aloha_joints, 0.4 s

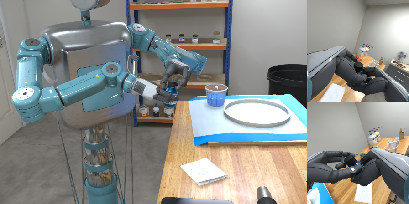R joints 71 26 -72 111 17 -59 132, 543 50 277, 30 84 -44, 94 -33 1, 17, tips 11 22 124, 17 60 125, 6 47 61. L joints 61 38 -55 121 22 -58 114, 541 42 316, 37 -81 -46, -93 -33 -16, 26, tips 16 -18 124, 15 -75 125, 6 -42 76. Torso joints 396. Camera 1312 -589 660, -75 54 -37, 60 80 -4
[1.073, 0.670, -0.968, 2.112, 0.386, -1.015, 1.987, 0.27, 0.016, -0.018, 0.124, 0.015, -0.075, 0.125, 0.006, -0.042, 0.076, 1.234, 0.456, -1.263, 1.938, 0.294, -1.031, 2.311, 0.18, 0.011, 0.022, 0.124, 0.017, 0.060, 0.125, 0.006, 0.047, 0.061, 0.396]

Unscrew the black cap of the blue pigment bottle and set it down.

[1.067, 0.687, -0.963, 2.126, 0.394, -1.011, 1.987, 0.27, 0.015, -0.018, 0.124, 0.015, -0.075, 0.125, 0.006, -0.044, 0.076, 1.236, 0.454, -1.265, 1.938, 0.293, -1.034, 2.309, 0.02, 0.016, 0.073, 0.099, 0.026, 0.008, 0.086, 0.006, 0.045, 0.063, 0.396]
